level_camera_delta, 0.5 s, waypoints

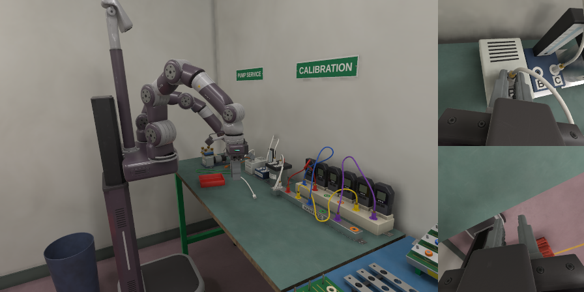R 45 333 855, 1 100 0, 12 0 -99, 23. L 174 441 1416, 74 68 -2, 8 -12 -99, 13. Base. Camera 533, -1 25 97, 100 5 0

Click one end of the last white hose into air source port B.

R503500502500500500500 L500499499500500500487 B500500500
